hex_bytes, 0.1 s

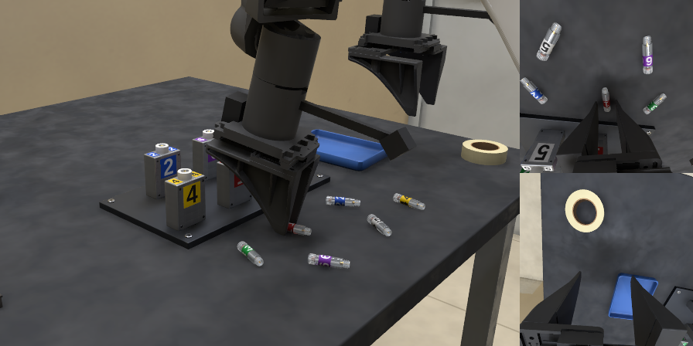R 235 216 845, -2 100 1, -55 0 -83, 75. L 34 281 589, -19 98 9, -42 0 -91, 26. Camera 295, 1 36 93, 100 -2 0

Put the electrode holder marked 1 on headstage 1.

8008008008008008000008047FF805800800800A5C
